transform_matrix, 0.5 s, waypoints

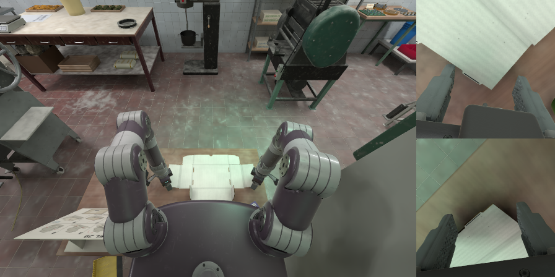R 331 -278 38, -5 0 -100, -85 53 4, 72. L 326 239 36, -5 0 -100, -86 -51 5, 73. Base. Head 0 54. Camera 15 0 914, 58 0 -81, 0 -100 0
right matrix: -0.529 -0.847 -0.050 0.331 -0.848 0.530 -0.003 -0.278 0.029 0.041 -0.999 0.038; gripper: 0.072
left matrix: 0.511 -0.858 -0.055 0.326 -0.859 -0.512 0.001 0.239 -0.029 0.046 -0.999 0.036; gripper: 0.073
base: 0.000 0.000 0.000
head: 0.001 0.949

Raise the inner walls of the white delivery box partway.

right matrix: -0.499 -0.864 -0.064 0.327 -0.866 0.499 0.009 -0.246 0.024 0.060 -0.998 0.068; gripper: 0.070
left matrix: 0.501 -0.863 -0.067 0.322 -0.865 -0.502 -0.009 0.210 -0.026 0.062 -0.998 0.068; gripper: 0.070
head: -0.002 0.949
